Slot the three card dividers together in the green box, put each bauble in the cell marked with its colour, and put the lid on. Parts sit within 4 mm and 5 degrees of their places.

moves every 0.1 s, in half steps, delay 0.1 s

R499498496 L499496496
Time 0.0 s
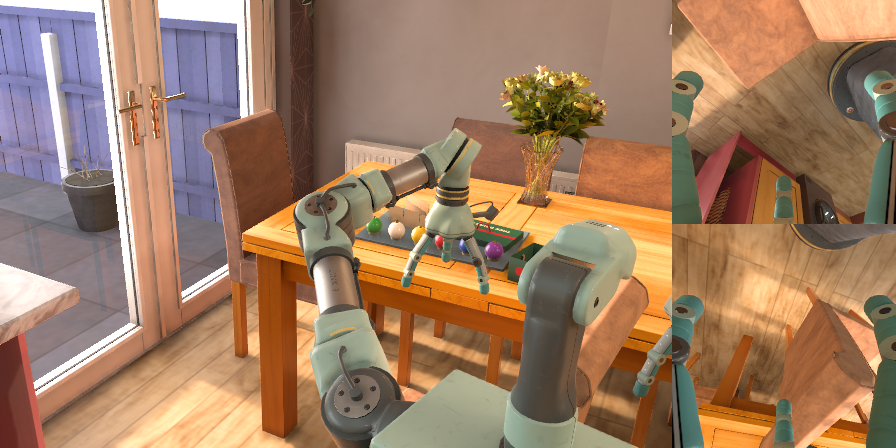C522 R629641454500600500424500565142t500418647i571541647m429541647e665598395 L555643539500600500576500435142t500582647i571459647m429459647e496604504

B500501500
B501505501
B503511502
B505516503
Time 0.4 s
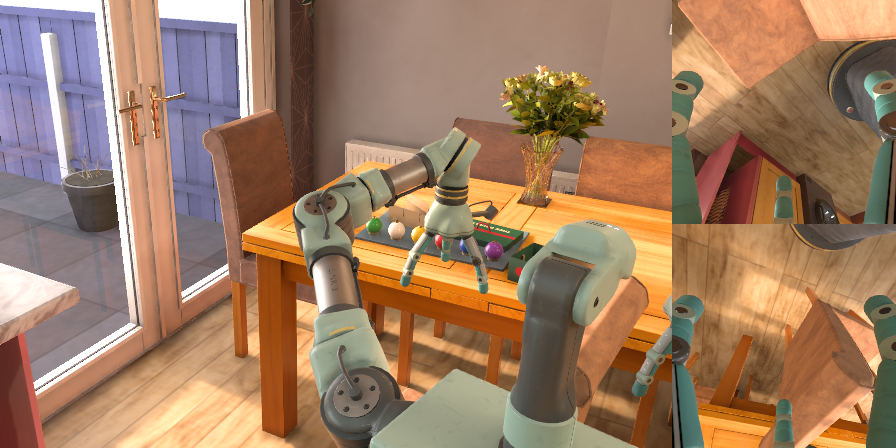C522 R627641455500600500423500564142t500418647i571541647m429541647e663598398 L554642540500600500576500436142t500582647i571459647m429459647e495604506

B506521504
B507526504
B508531505
R498496498 B509536506
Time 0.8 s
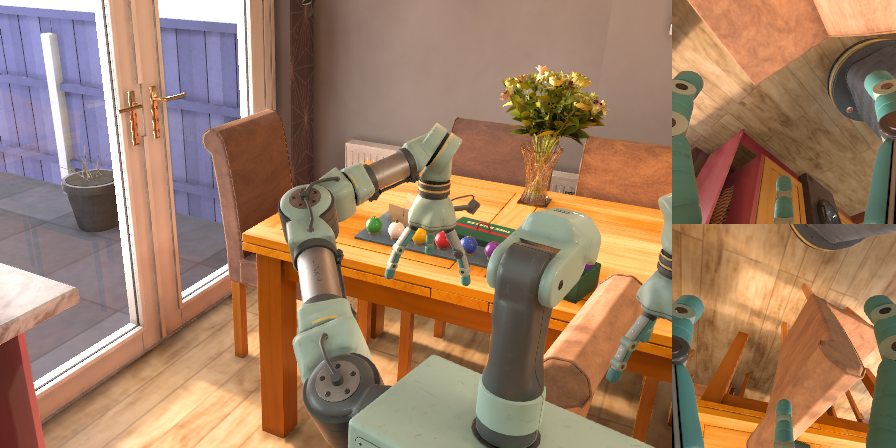C522 R620641466500600500423500563142t500418647i571541647m429541647e657598408 L545643550500600500577500437142t500582647i571459647m429459647e487604514

L498498498 B510540507
B512545508
B513549509
B514552509
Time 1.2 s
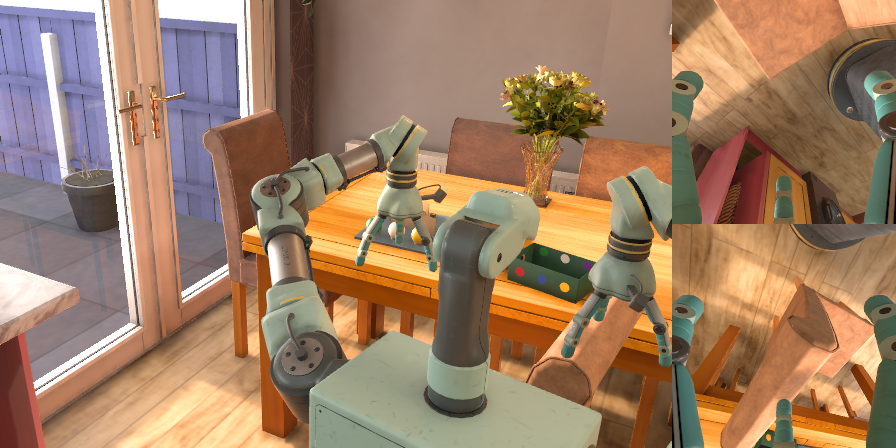C522 R606640483500600500421500562142t500418647i571541647m429541647e644598427 L529643565500600500579500438142t500582647i571459647m429459647e472604529

B514555509
B515559510
B516562511
B517564511
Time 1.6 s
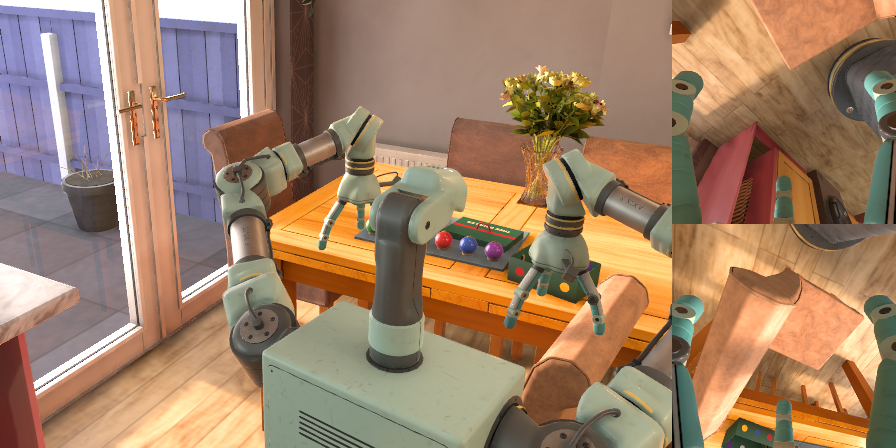C522 R588640506500600500419500559142t500418647i571541647m429541647e628598451 L508643586500600500581500441142t500582647i571459647m429459647e452604548

B517565511
B517567512
B518569512
B518570512
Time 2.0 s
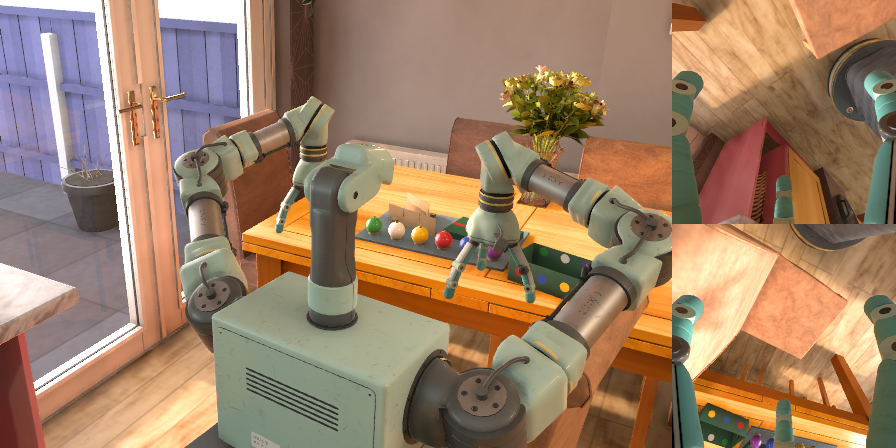C522 R566641532500600500417500556142t500418647i571541647m429541647e608598478 L484643609500600500583500444142t500582647i571459647m429459647e429604569

B518570512
B518569512
B518569512
B518569512
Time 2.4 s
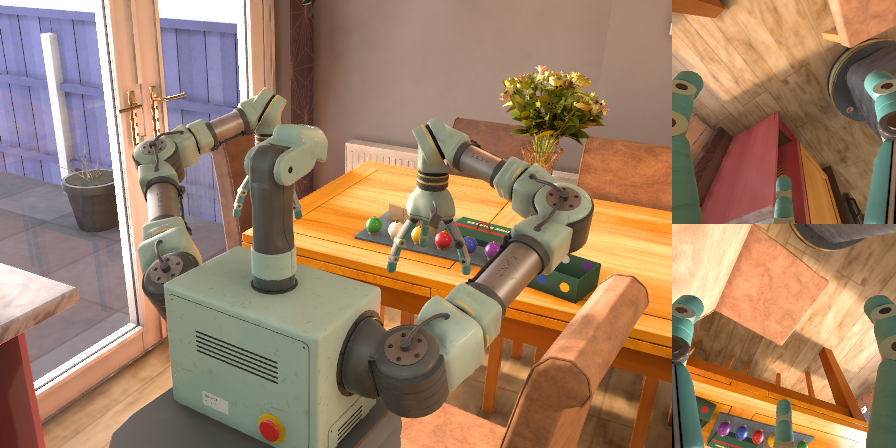C522 R542641558500600500415500553142t500418647i571541647m429541647e586598505 L457643632500600500585500447142t500582647i571459647m429459647e404604590

R501498496 B517568512
B517565511
B517563511
B516561511
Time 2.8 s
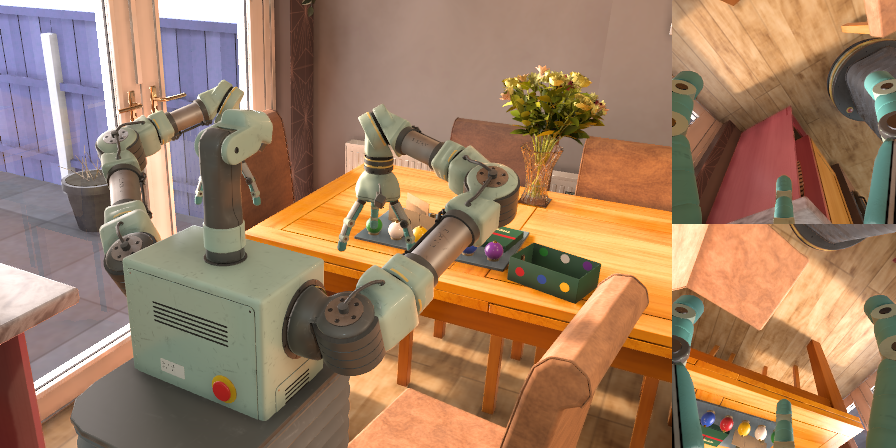C522 R518641582500600500414500550142t500418647i571541647m429541647e564598531 L431643653500600500586500450142t500582647i571459647m429459647e379604608

B515559510
B514556509
B514552509
B513548509
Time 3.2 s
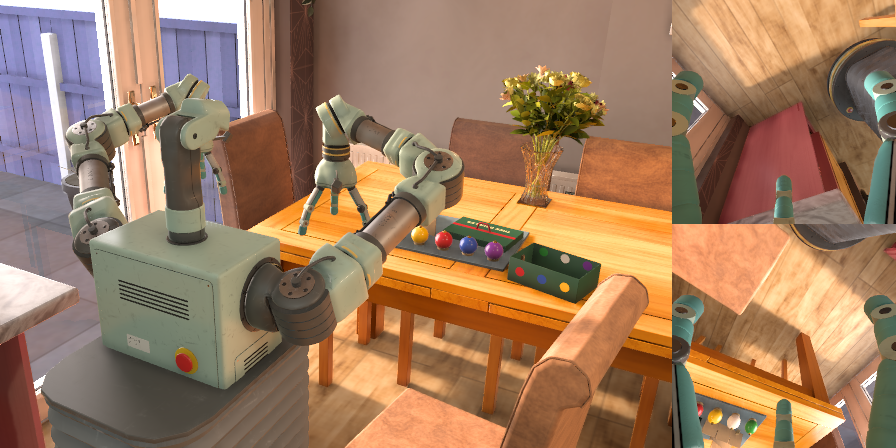C522 R497641601500600500412500548142t500418647i571541647m429541647e545598551 L408643670500600500588500452142t500582647i571459647m429459647e358604624

B512545508
B510541507
B509536506
B508530505
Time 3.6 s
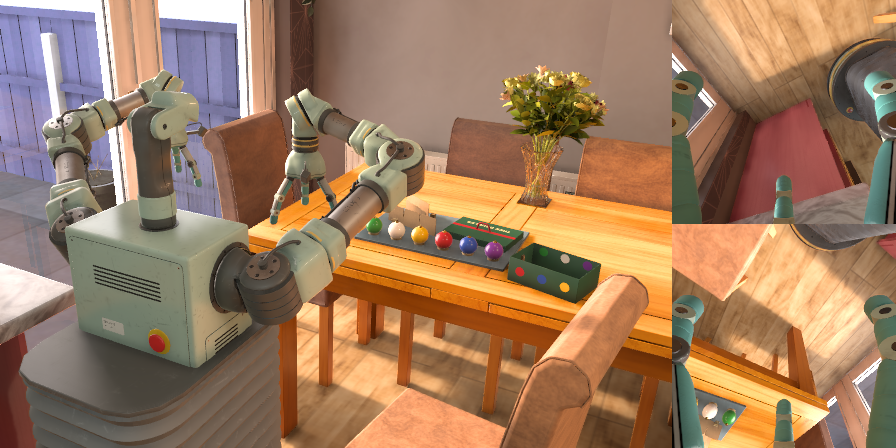C522 R482641615500600500411500546142t500418647i571541647m429541647e530598566 L391643682500600499589500454142t500582647i571459647m429459647e342604635

B507526504
B506521504
B504516503
B503510502
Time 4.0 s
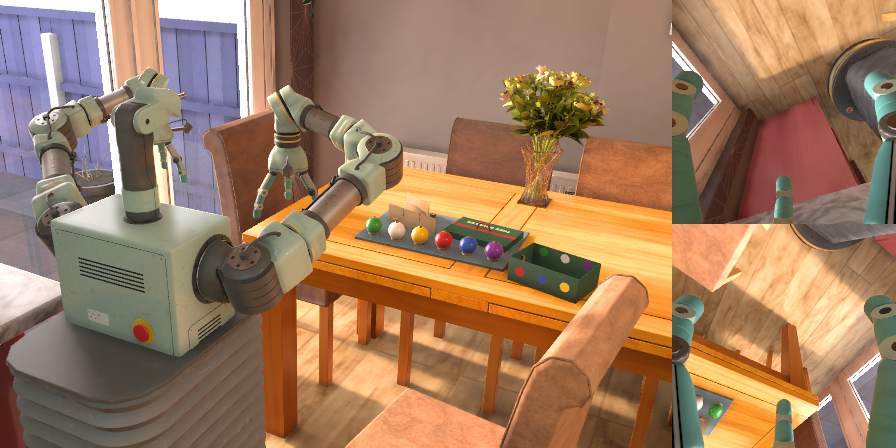C522 R473641623500600500411500545142t500418647i571541647m429541647e523598574 L382643688500600500589500455142t500582647i571459647m429459647e333604640

B502505501
B502502501
B507502502
B514504503
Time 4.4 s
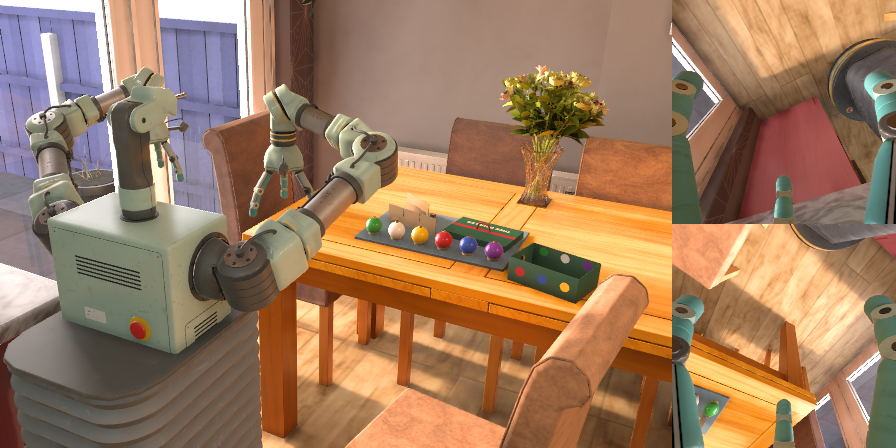C522 R472640624500600500410500544142t500418647i571541647m429541647e522598577 L380642689500600500590500455142t500582647i571459647m429459647e332604642

B522507505
B529509507
B535511509
B540512510
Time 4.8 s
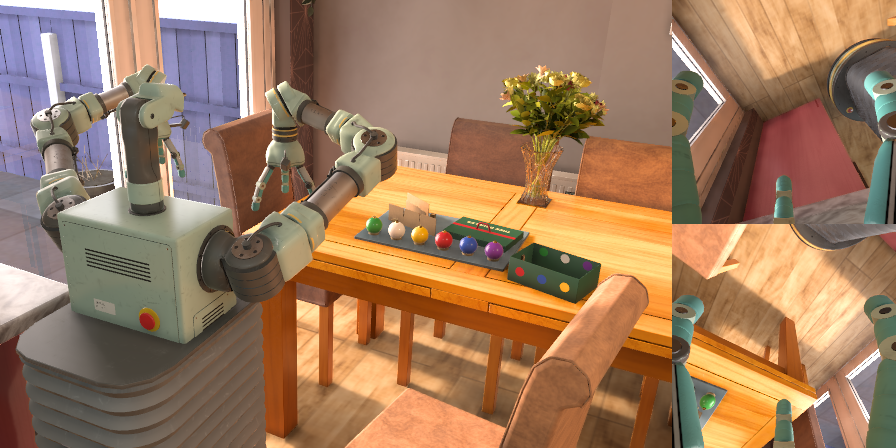C522 R472641638500600500410500543142t500418647i571541647m429541647e522598591 L379643701500600500590500457142t500582647i571459647m429459647e332604653

B544514511
B548515512
B550516512
B552516513
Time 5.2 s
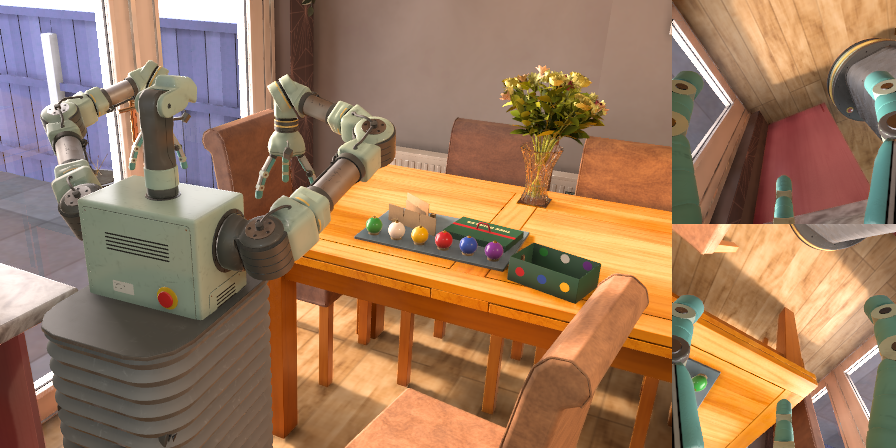C522 R472640658500600500408500540142t500418647i571541647m429541647e523598609 L377643718500600500592500460142t500582647i571459647m429459647e331604666

B554517514
B554517514
B552516513
B550515512
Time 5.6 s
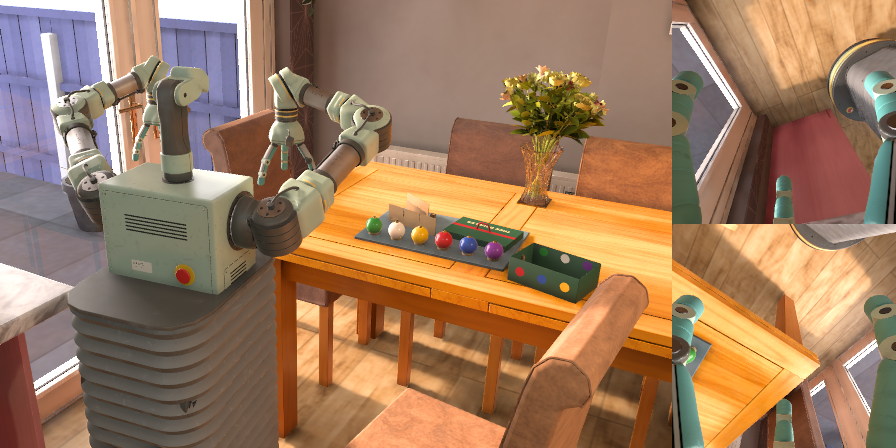C522 R470641688500600499407500536142t500418647i571541647m429541647e523598645 L372643744500600499593500464142t500582647i571459647m429459647e328604691

B547514512
B543513511
B538512509
B532510508
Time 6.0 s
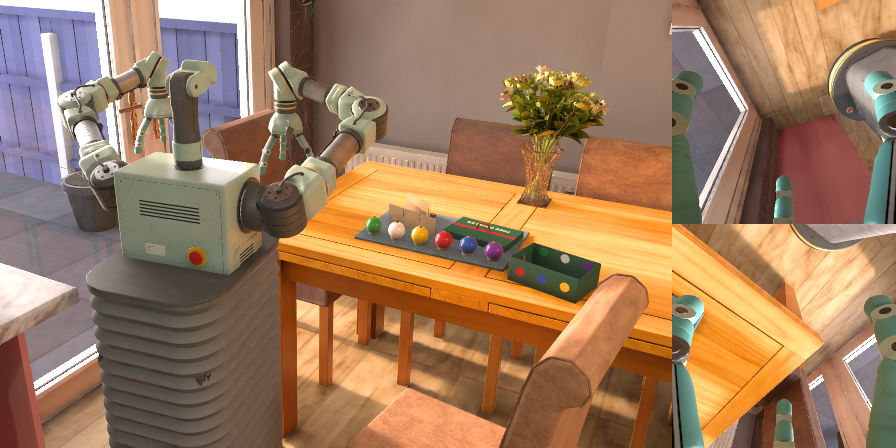C522 R468641709500600500405500533142t500418647i571541647m429541647e522598667 L368643762500600500595500467142t500582647i571459647m429459647e326604708

B526508507
B520506505
B513504503
B506501501
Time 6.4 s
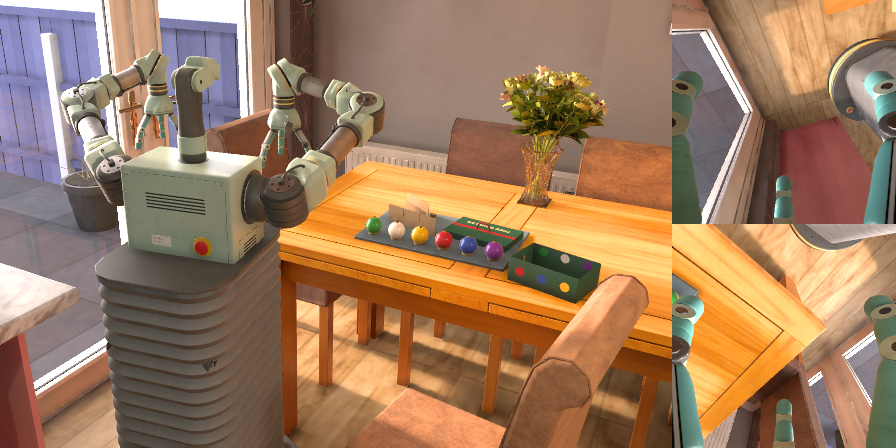C522 R466641719500600500405500531142t500418647i571541647m429541647e522598679 L366643770500600499595500469142t500582647i571459647m429459647e324604716

B505496502
B511487506
B521476510
B530467513
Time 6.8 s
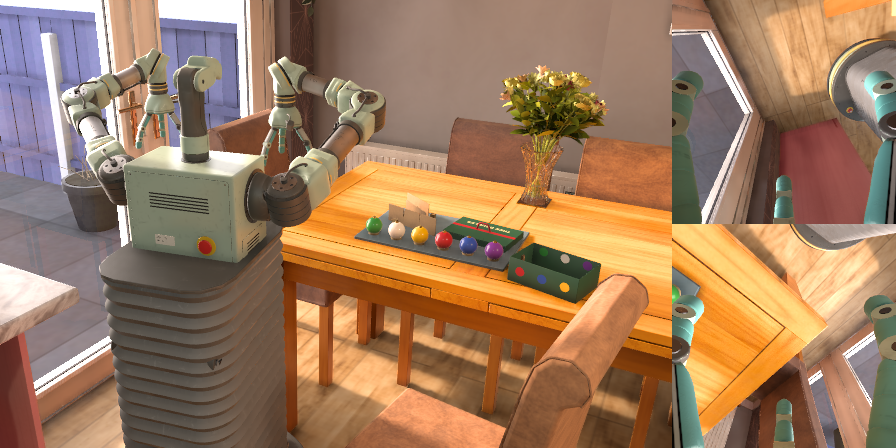C522 R469640721501600500404501529142t500418647i571541647m429541647e527598683 L368643771501600500596499471142t500582647i571459647m429459647e330604718

B537461516
B541456518
B542455519
B540456519
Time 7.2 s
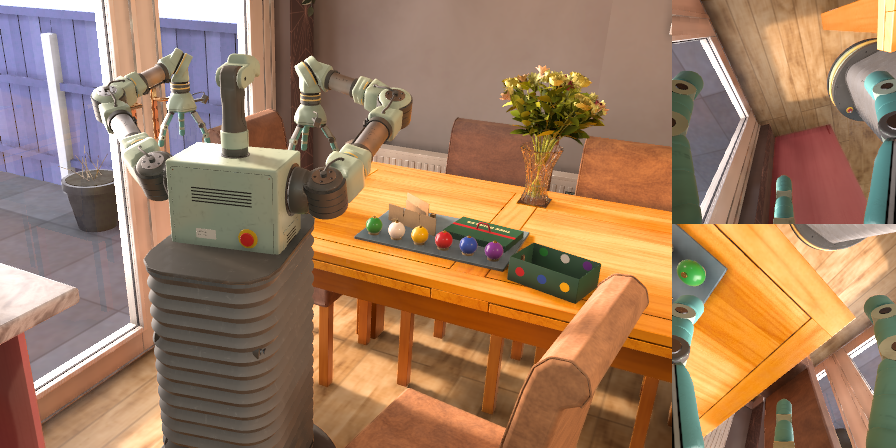C522 R489641737500600499403500525142t500418647i571541647m429541647e546598700 L385643781500600499597500475142t500582647i571459647m429459647e347604724

B537459517
B532465514
B525473511
B517482508
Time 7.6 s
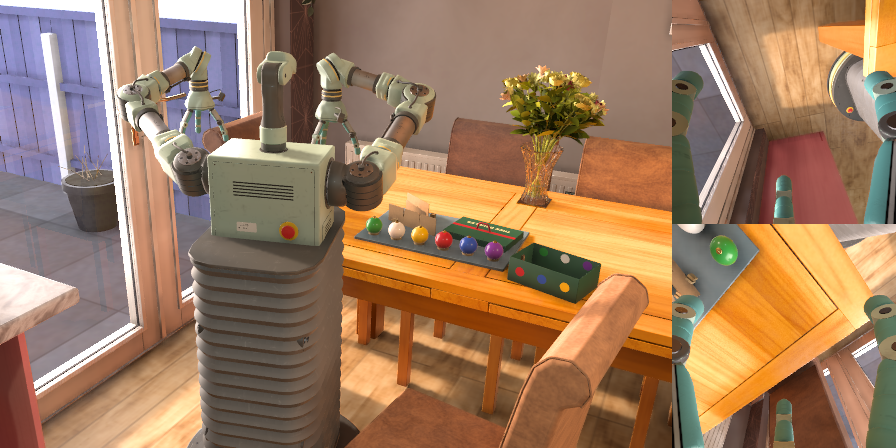C522 R502641748500600500402500520142t500418647i571541647m429541647e561598714 L397643788500600500598500480142t500582647i571459647m429459647e361604729

hold
hold
hold
hold
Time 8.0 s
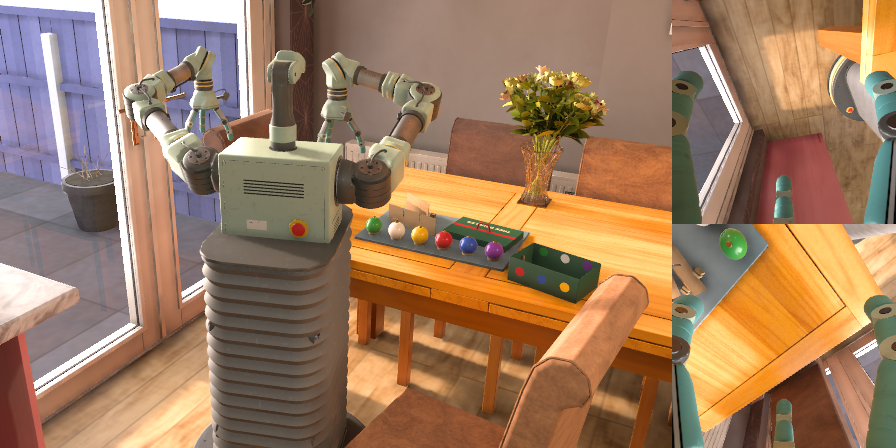C522 R502640749500600500402500519142t500418647i571541647m429541647e563598716 L396643788500600500598500480142t500582647i571459647m429459647e362604729

hold
hold
hold
hold
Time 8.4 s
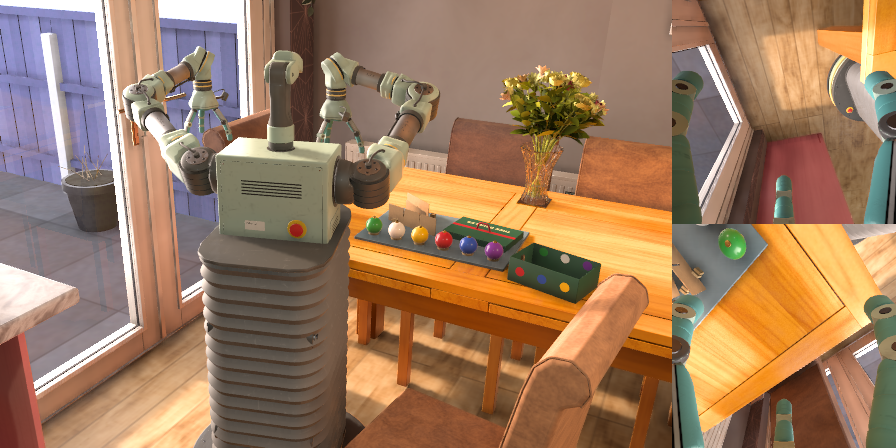C522 R503641750500600499402500520142t500418647i571541647m429541647e563598716 L397643789500600499598500480142t500582647i571459647m429459647e363604730

hold
hold
hold
hold
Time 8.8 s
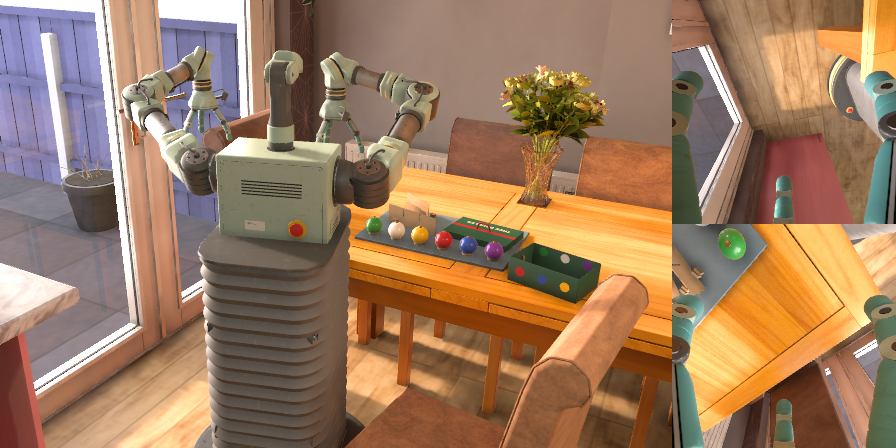C522 R502640749500600500402500519142t500418647i571541647m429541647e562598716 L397643788500600500598500480142t500582647i571459647m429459647e363604730

R520512498500492500500t500503500i497498500m503498500
R540526498500482500500t500512500i490494500m510494500
R567546497500468500500i490494500m510494500
R587560497500460500500t500510500i491495500m509495500
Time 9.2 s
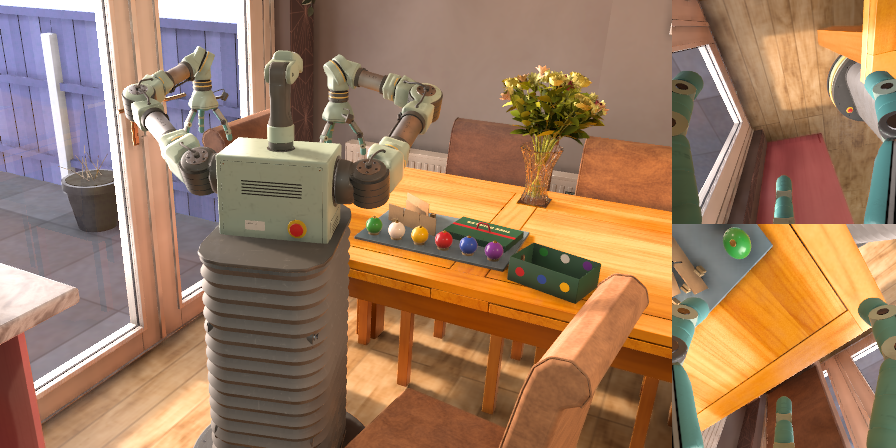C522 R507644750500600500401500512128t500428647i562536647m438536647e567600715 L397643788500600500598500480142t500582647i571459647m429459647e363604730

R600570499500454500500t500507499i491495499m509495499
R604572500500452500500t500506500i491495500m509495500
R604574500500450500500t500505500i490495500m509495500
R604574498500450500500t500506500i490494500m510494500
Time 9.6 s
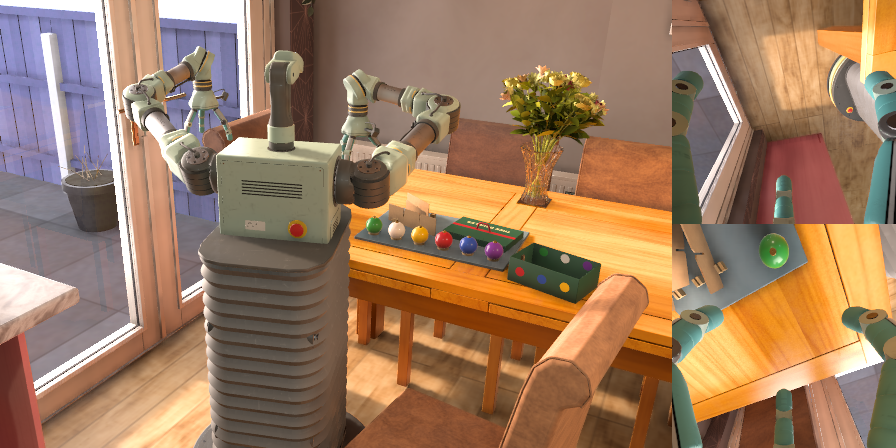C522 R523656750500600500401500485107t500436647i552530647m448530647e579607709 L397643788500600500598500480142t500582647i571459647m429459647e363604730

R606574497500450500500t500507500i490494500m510494500
R606574497500450500500t500508500i490494500m510494500
R606574499502450500500t500508500i490494500m510494500
R606574499502450500500t500508500i490494500m510494500
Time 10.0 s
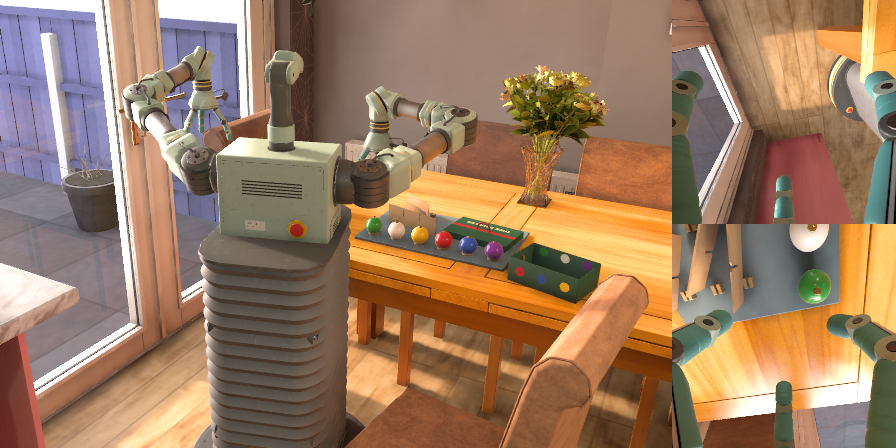C522 R540668750500600500409500459084t500445647i541523647m459524647e590614701 L397643788500600500598500480142t500582647i571459647m429459647e363604730

R604574500502450500500t500508500i490494500m510494500
R602572498500452500500t500508500i489494500m511494500
R587562499500460500500t500512500i489494500m511494500
R569546499500468500500t500512500i489494500m511494500
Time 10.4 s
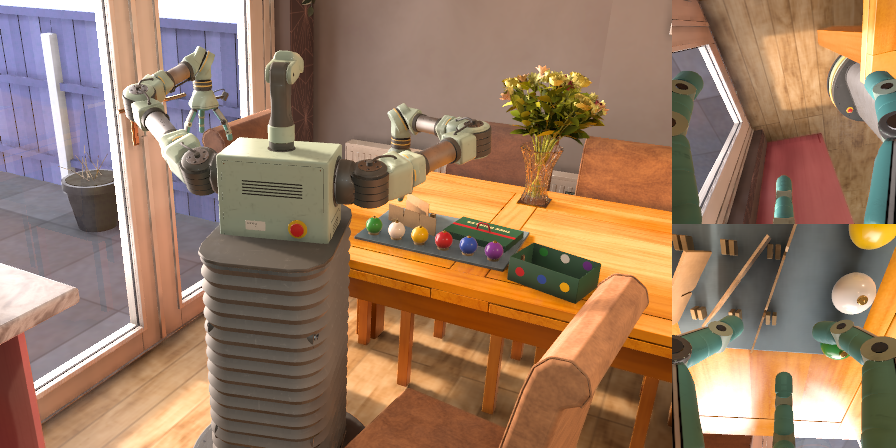C522 R556680750500600500423499436058t500455647i529517647m471517647e598620693 L397643788500600500598500480142t500582647i571459647m429459647e363604730

R542528498500480500500t500512500i489494500m511494500
Rt500512500i489494500m511494500
Rt500512500i495497500m505497500
Rt500513500i495497500m505497500
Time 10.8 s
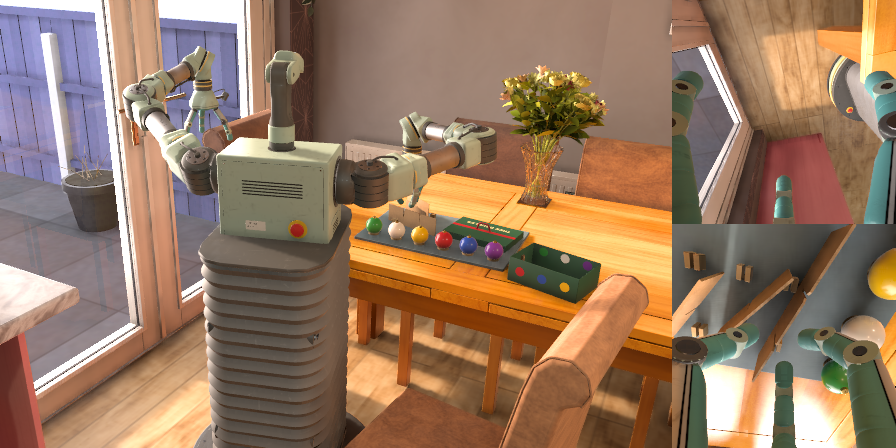C522 R562684750499600499429499430030t500470647i517510647m483510647e599621691 L397643788500600500598500480142t500582647i571459647m429459647e363604730

Rt500513500m504498500
Rt500502499i495497498m505497498
Rt500506497i489493495m512493495
Rt500502499i497498499m503498499
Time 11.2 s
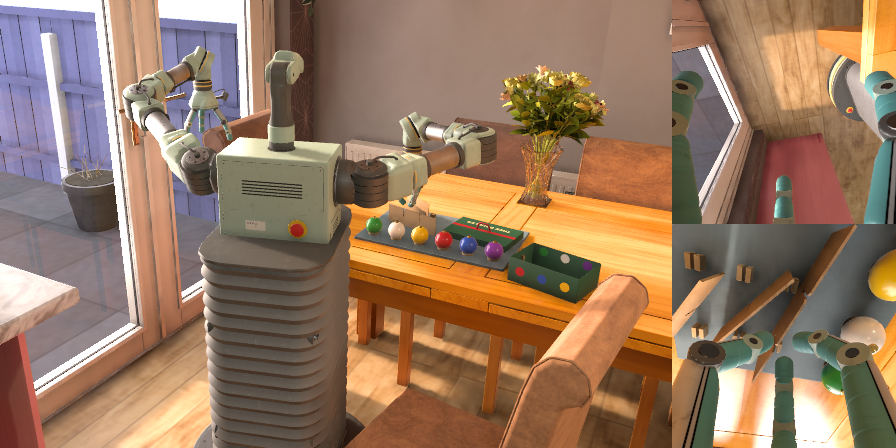C522 R562684750500600500429499430016t500480646i512507646m488507646e599621691 L397643788500600500598500480142t500582647i571459647m429459647e363604730

R499494496t500509497i493496496m507496496
Rt500512495i489494493m511494493
Rt500499502i505503502m495503502
Rt500497502i502502502m497502502
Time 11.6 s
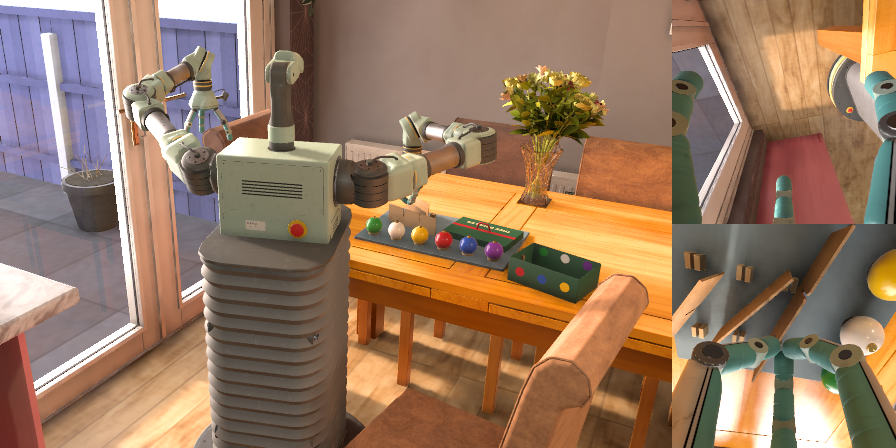C522 R562683750500600500429499430001t500489643i507503643m494503643e600621690 L397643788500600500598500480142t500582647i571459647m429459647e363604730

Rt500495504i507505504m492505504
hold
hold
R498512498502500500500
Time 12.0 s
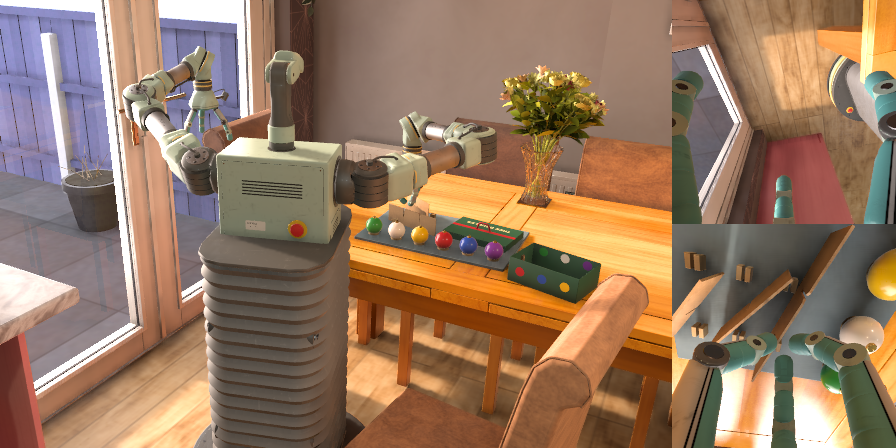C522 R562683750500600500429499430015t500484647i513507646m487507646e600621690 L397643788500600500598500480142t500582647i571459647m429459647e363604730

R495524497
R495536497502498498500
R497536496
R498532498
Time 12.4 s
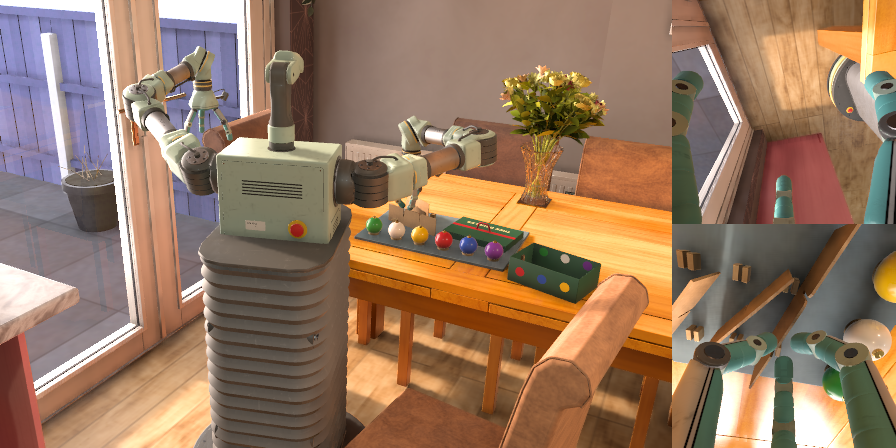C522 R561688750500600500429501429015t500484647i513508646m486508646e600624691 L397643788500600500598500480142t500582647i571459647m429459647e363604730

R500526498500500500500
R500516498
hold
hold
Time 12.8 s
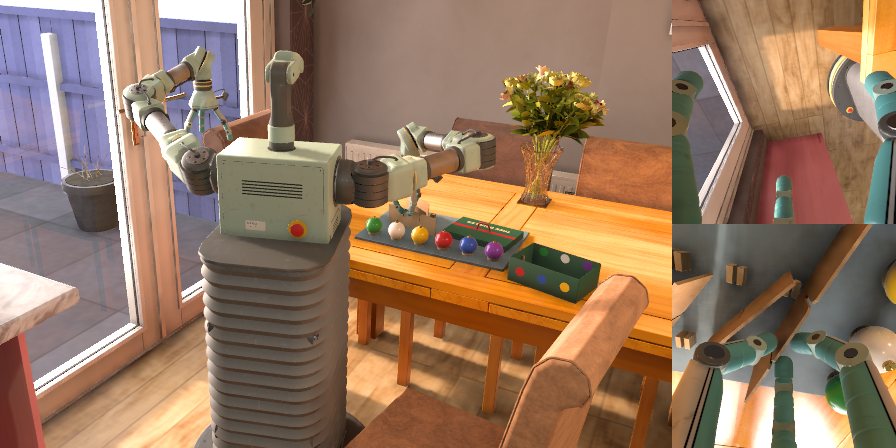C522 R561692750501600500429500429015t500484647i513508646m486508646e600626691 L397643788500600500598500480142t500582647i571459647m429459647e363604730

Rt500505500i497498500m503498500
Ri496498500m504498500
Rt500506500m504498500
Rt500506500i496498500m504498500
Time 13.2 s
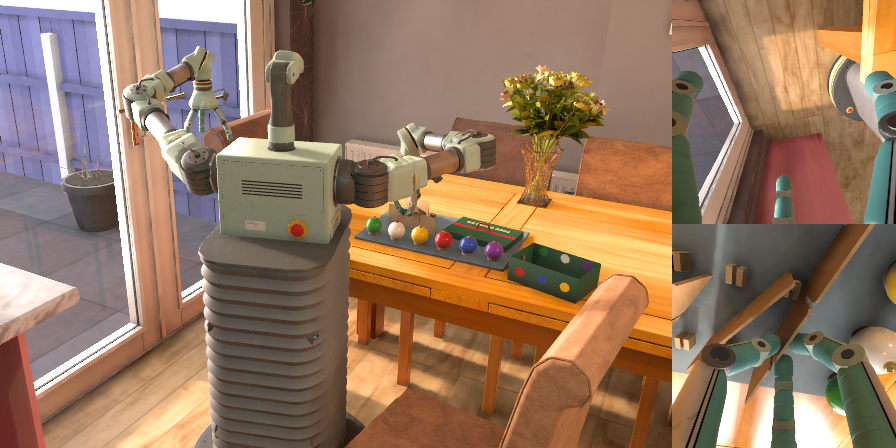C522 R561692750500600500429500429008t500489647i511506647m489506647e600626691 L397643788500600500598500480142t500582647i571459647m429459647e363604730

Rt500504500i496497500m504498500
Rt500500499i496497500m501500500
Ri495496499m500500499
Rt500505498i497497498m503497498
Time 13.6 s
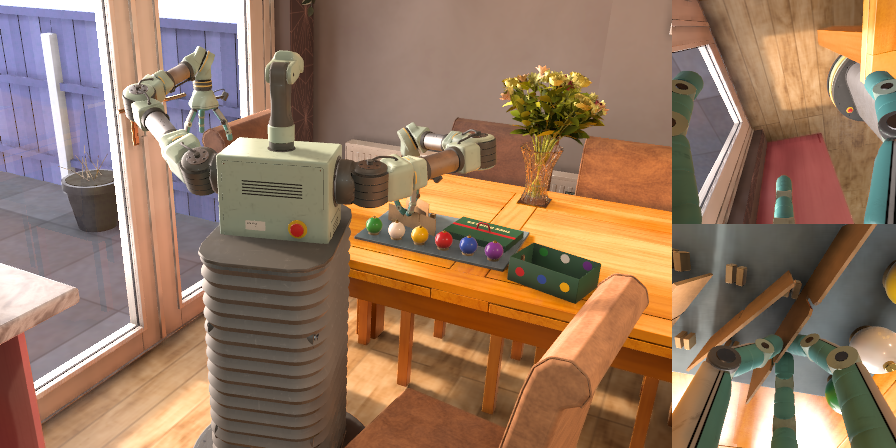C522 R561692750500600500429500429005t500489647i508505648m490506647e600626691 L397643788500600500598500480142t500582647i571459647m429459647e363604730

Rt500510497i492495495m509494496
Rt500514494i488493492m513492493
Rt500514493i487491491m514491492
Ri487490491
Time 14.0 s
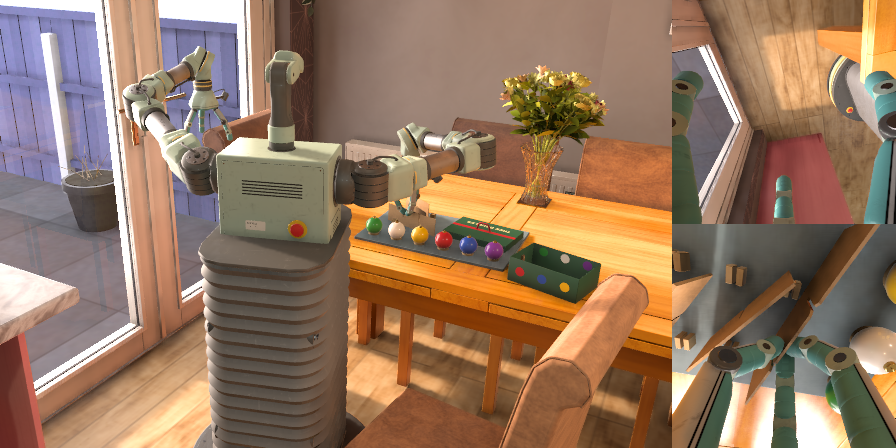C522 R561692750500600500429500429000t500492647i506505646m494505646e600626691 L397643788500600500598500480142t500582647i571459647m429459647e363604730

Rm512491492
Ri488490491
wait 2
R500480498
R500460498
R500426498
R505400493
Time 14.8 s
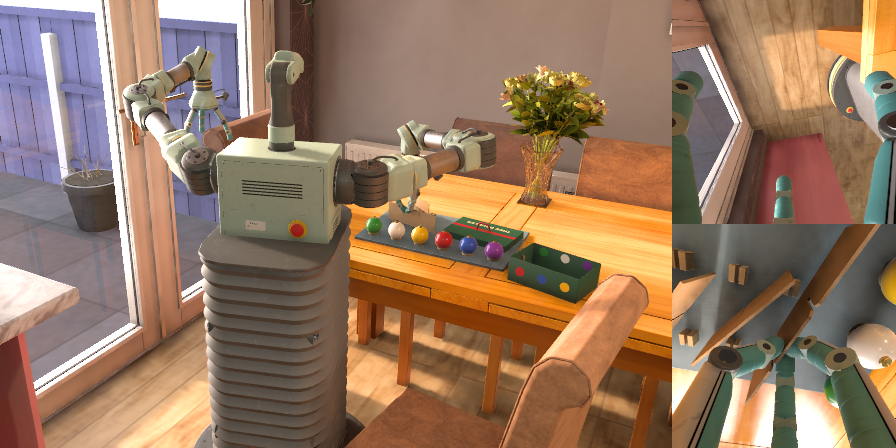C522 R561687750500600500429500429000t500492647i506505646m494505646e600623691 L397643788500600500598500480142t500582647i571459647m429459647e363604730

R518386478
R537390458
R560418435i489490492
R581450415
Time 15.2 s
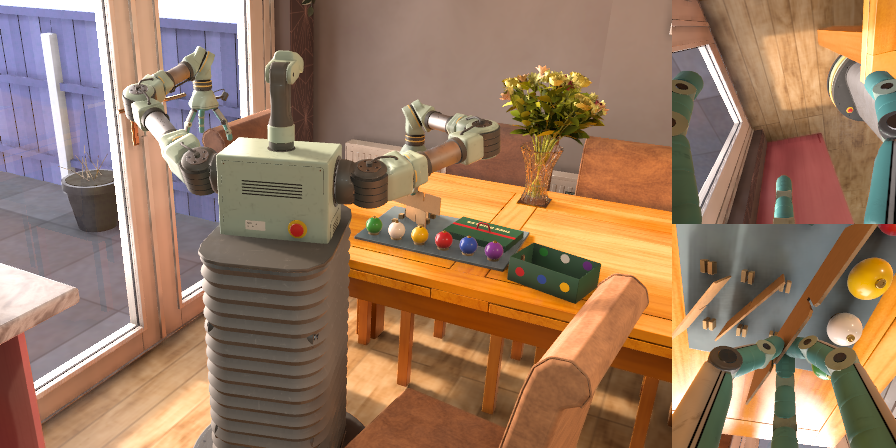C522 R566670745501600501429501429000t500492647i506505646m494505646e602615684 L397643788500600500598500480142t500582647i571459647m429459647e363604730

R593478402
R598492397
R597496395500498500500
R597498395
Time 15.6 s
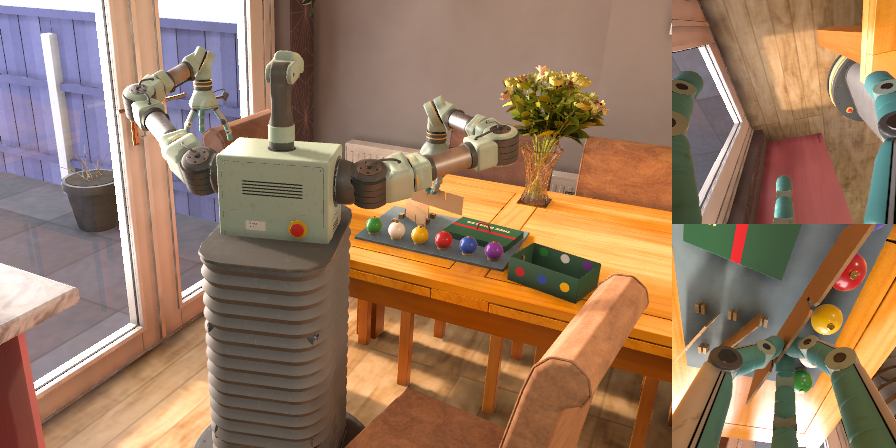C522 R579668732500600501429501429000t500492647i506505646m494505646e608615670 L397643788500600500598500480142t500582647i571459647m429459647e363604730

R595498395
R596498397
R596498397i490489493m511490492
R598498397498498500500
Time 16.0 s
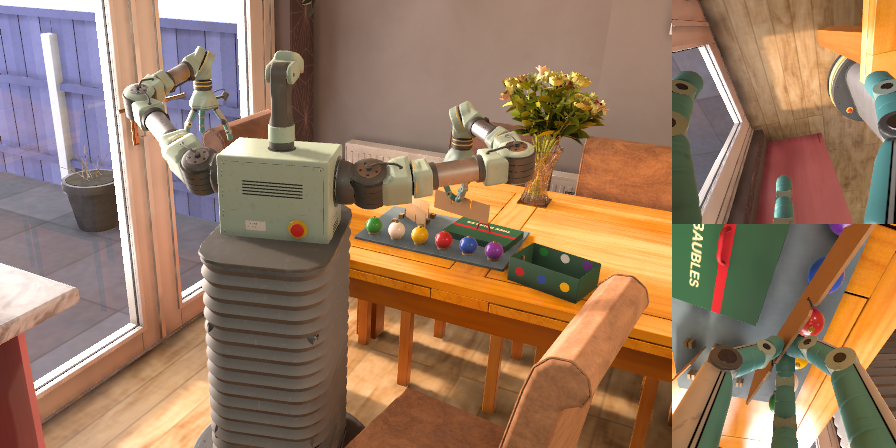C522 R597668713500600501430501429000t500492647i507505646m494505646e614622645 L397643788500600500598500480142t500582647i571459647m429459647e363604730

R597498395
R596498397
R596498397
R596498397
